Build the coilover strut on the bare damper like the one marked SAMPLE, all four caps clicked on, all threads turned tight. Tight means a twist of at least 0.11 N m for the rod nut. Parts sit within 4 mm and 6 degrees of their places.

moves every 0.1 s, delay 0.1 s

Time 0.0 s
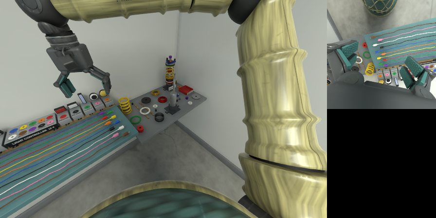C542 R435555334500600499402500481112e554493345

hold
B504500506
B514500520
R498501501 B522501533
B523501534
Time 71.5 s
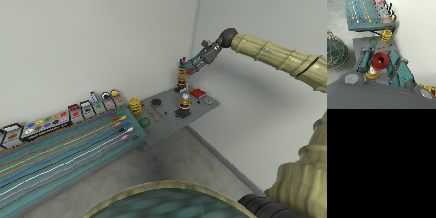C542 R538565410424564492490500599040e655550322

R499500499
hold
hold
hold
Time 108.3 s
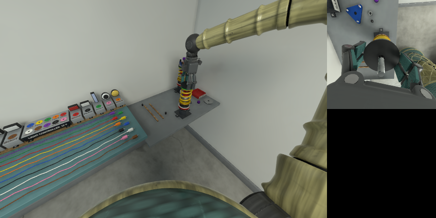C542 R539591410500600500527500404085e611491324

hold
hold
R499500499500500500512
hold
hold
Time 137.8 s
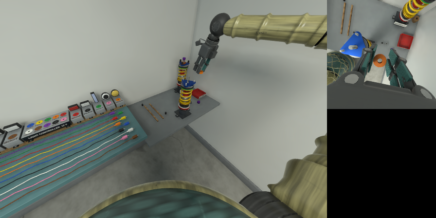C542 R555568420486596522583499555034e642515317

R459495487
R471502494499499501500
R487509497
R497513499
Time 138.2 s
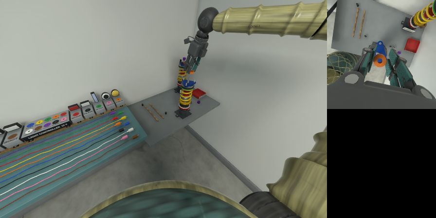C542 R538565413486597521582500558034e636509320

R500509500
R499503500
hold
hold
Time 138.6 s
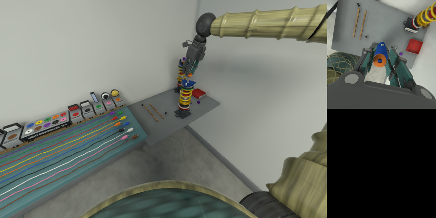C542 R537569412485597521582501558034e635510320

R500505500
R500512500
R500520500
R500524500
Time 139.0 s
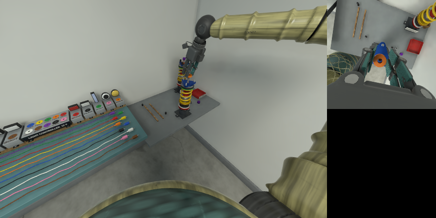C542 R537572412485597521582500558034e636511321

R500523499
R499516499
R499507499
hold
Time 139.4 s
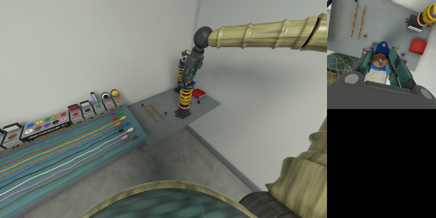C542 R537581412485597521582500558034e636513322

hold
R500501499500500500510
hold
hold
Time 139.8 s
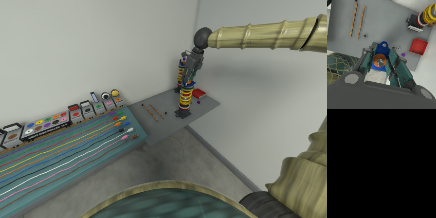C542 R537581412485597521582500558036e637513322

R499500500
R499493500
R499479500
R498471505500497499500
